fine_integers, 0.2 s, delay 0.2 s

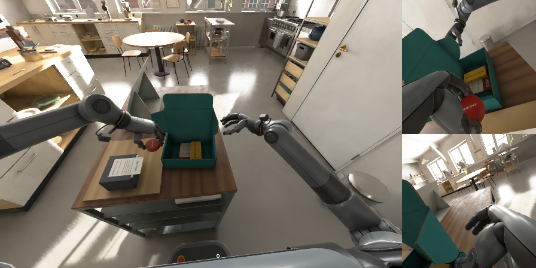R 568 -158 988, 6 88 -47, 100 -8 -1, 56, tips 16 10 124, 27 83 125, 6 84 124, -16 83 121. L 493 162 987, -2 1 -100, -31 95 1, 49, tips 17 -15 123, 27 -80 125, 6 -81 125, -15 -75 121. Base. Camera 130 -7 1413, 69 -6 -72, -9 -100 0
56779,-15803,98788,-16370,-15015,-9663,5646,1645,1027,12351,2683,8282,12459,560,8364,12414,-1582,8303,12086,49271,16170,98708,4938,-30868,-156,4855,1650,-1526,12333,2655,-7990,12500,560,-8071,12473,-1507,-7480,12106,0,0,0

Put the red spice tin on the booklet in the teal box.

56813,-15814,98762,-16366,-15009,-9662,5607,1636,1009,12350,2650,8333,12465,560,8358,12419,-1571,8269,12074,50126,7779,97302,5578,-30809,-38,3401,1797,-2808,12147,2564,-7172,12431,560,-7645,12435,-1533,-7460,12103,-2,-1,-1
